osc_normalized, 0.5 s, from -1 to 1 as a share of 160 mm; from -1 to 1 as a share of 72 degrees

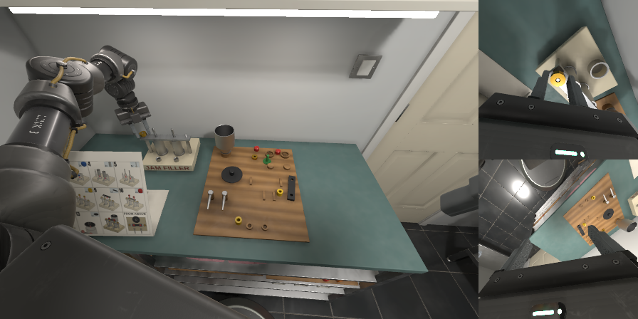R 266 -183 488, 11 16 -98, 20 96 18, 110. L 555 640 159, 0 0 -100, 84 -54 0, 35. Base. Head 21 46. Camera 125 29 645, 64 25 -72, 36 -93 0

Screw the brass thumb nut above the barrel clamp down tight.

[0.000, 0.000, 0.000, 0.000, 0.000, 0.000, -1.00, 0.000, 0.002, -0.005, 0.000, -0.001, 0.801, 0.36, 0.000, 0.000, 0.000, 0.000, 0.000]
